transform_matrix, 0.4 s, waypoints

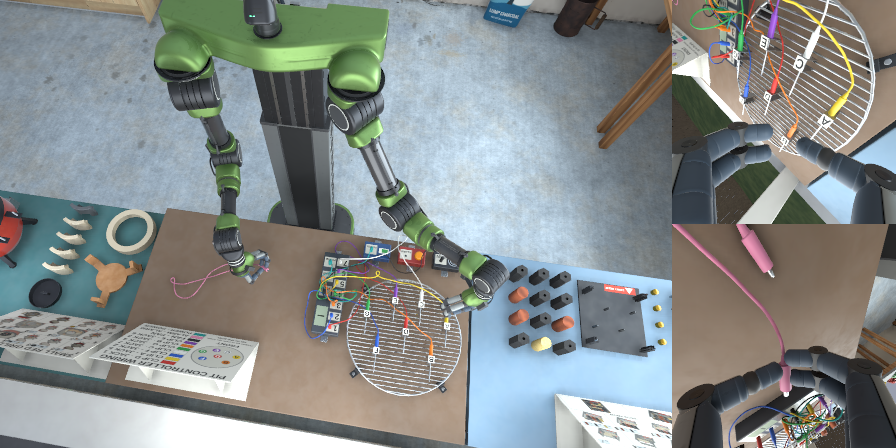R 391 -47 909, -24 47 -85, -89 25 39, 3, tips 0 -10 126, 12 9 129, -12 11 130. L 496 591 1049, 34 -50 -79, -24 77 -59, 22, tips 0 20 129, 12 -19 131, -12 -19 130. Base. Camera 839 286 2389, -40 -6 -91, -14 99 0
right matrix: -0.392 -0.887 -0.242 0.391 -0.849 0.248 0.467 -0.047 -0.355 0.389 -0.850 0.909; gripper: 0.003; thumb: 0.000 -0.010 0.126; index: 0.012 0.009 0.129; middle: -0.012 0.011 0.130
left matrix: -0.909 -0.236 0.343 0.496 -0.390 0.771 -0.504 0.591 -0.145 -0.592 -0.793 1.049; gripper: 0.022; thumb: 0.000 0.020 0.129; index: 0.012 -0.019 0.131; middle: -0.012 -0.019 0.130
base: 0.000 0.000 0.000

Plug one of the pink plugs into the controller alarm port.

right matrix: -0.918 -0.351 -0.183 0.391 -0.290 0.284 0.914 0.024 -0.269 0.892 -0.363 0.939; gripper: 0.000; thumb: 0.000 -0.001 0.121; index: 0.012 0.000 0.125; middle: -0.012 0.001 0.125
left matrix: -0.912 -0.237 0.333 0.496 -0.384 0.778 -0.497 0.591 -0.142 -0.581 -0.801 1.048; index: 0.012 -0.020 0.130
